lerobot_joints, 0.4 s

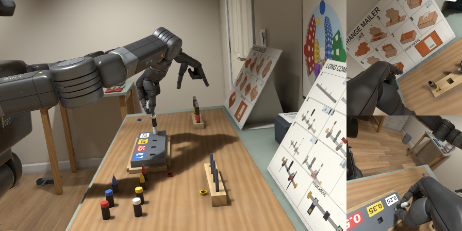R joints 101 8 -82 61 125 -87 -68, 485 62 138, -1 0 -100, -57 82 1, 5, tips 15 32 124, 16 59 125, 7 45 65, -10 42 57, -22 41 52. L joints 97 54 -74 67 76 -70 13, 644 418 139, 0 0 -100, -100 0 0, 71, tips 16 12 123, 16 -104 124, 6 -44 74, -10 -40 66, -22 -39 60. Torso joints 232. Base. Camera 581 -996 371, -2 97 -24, 100 0 -10
{"right_j1.pos": 100.7, "right_j2.pos": 7.6, "right_j3.pos": -81.7, "right_j4.pos": 61.0, "right_j5.pos": 125.4, "right_j6.pos": -86.9, "right_j7.pos": -68.4, "right_grip.pos": 5, "right_thumb_x.pos": 15.1, "right_thumb_y.pos": 32.3, "right_thumb_z.pos": 124.1, "right_index_x.pos": 15.7, "right_index_y.pos": 58.7, "right_index_z.pos": 125.3, "right_middle_x.pos": 6.7, "right_middle_y.pos": 44.8, "right_middle_z.pos": 64.8, "right_ring_x.pos": -10.2, "right_ring_y.pos": 41.5, "right_ring_z.pos": 57.3, "right_little_x.pos": -21.6, "right_little_y.pos": 41.3, "right_little_z.pos": 51.8, "left_j1.pos": 96.7, "left_j2.pos": 53.5, "left_j3.pos": -74.0, "left_j4.pos": 66.9, "left_j5.pos": 75.7, "left_j6.pos": -69.6, "left_j7.pos": 12.7, "left_grip.pos": 74, "left_thumb_x.pos": 15.6, "left_thumb_y.pos": 12.1, "left_thumb_z.pos": 122.8, "left_index_x.pos": 15.5, "left_index_y.pos": -104.1, "left_index_z.pos": 124.3, "left_middle_x.pos": 6.4, "left_middle_y.pos": -43.6, "left_middle_z.pos": 74.2, "left_ring_x.pos": -10.1, "left_ring_y.pos": -40.1, "left_ring_z.pos": 65.7, "left_little_x.pos": -21.5, "left_little_y.pos": -39.1, "left_little_z.pos": 59.6, "t1.pos": 231.7, "forward.pos": 0.0, "left.pos": 0.0, "turn_left.pos": 0.0}

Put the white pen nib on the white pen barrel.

{"right_j1.pos": 103.2, "right_j2.pos": -5.5, "right_j3.pos": -85.0, "right_j4.pos": 40.8, "right_j5.pos": 129.2, "right_j6.pos": -96.1, "right_j7.pos": -83.9, "right_grip.pos": 0, "right_thumb_x.pos": 16.0, "right_thumb_y.pos": 39.4, "right_thumb_z.pos": 122.4, "right_index_x.pos": 16.7, "right_index_y.pos": 51.9, "right_index_z.pos": 123.2, "right_middle_x.pos": 6.6, "right_middle_y.pos": 44.9, "right_middle_z.pos": 64.7, "right_ring_x.pos": -10.4, "right_ring_y.pos": 41.7, "right_ring_z.pos": 57.1, "right_little_x.pos": -21.2, "right_little_y.pos": 41.3, "right_little_z.pos": 51.6, "left_j1.pos": 96.8, "left_j2.pos": 53.4, "left_j3.pos": -74.0, "left_j4.pos": 67.0, "left_j5.pos": 75.6, "left_j6.pos": -69.8, "left_j7.pos": 12.9, "left_grip.pos": 74, "left_thumb_x.pos": 15.5, "left_thumb_y.pos": 12.2, "left_thumb_z.pos": 122.8, "left_index_x.pos": 14.7, "left_index_y.pos": -105.0, "left_index_z.pos": 123.7, "left_middle_x.pos": 6.4, "left_middle_y.pos": -43.6, "left_middle_z.pos": 74.3, "left_ring_x.pos": -10.2, "left_ring_y.pos": -40.1, "left_ring_z.pos": 65.6, "left_little_x.pos": -21.1, "left_little_y.pos": -39.3, "left_little_z.pos": 59.0, "t1.pos": 231.2, "forward.pos": 0.0, "left.pos": 0.1, "turn_left.pos": 0.0}
